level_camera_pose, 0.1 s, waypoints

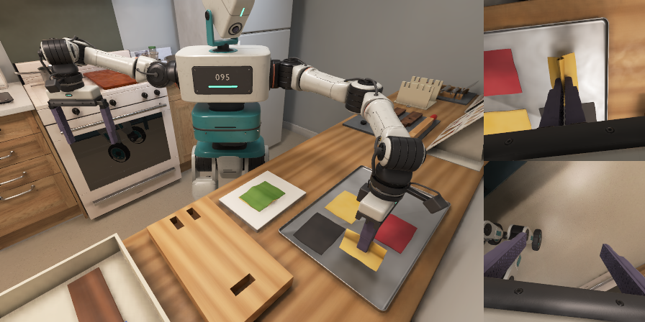R -481 368 698, 0 100 0, -100 0 2, 128. L 293 501 393, 0 100 0, -72 0 -69, 4. Base. Camera 565, -1 55 84, 100 1 0
R380592424500600500400500502128 L573625348500600500428500431004 B500500500

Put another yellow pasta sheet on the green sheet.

R380592425 L558620364500600500427500432006
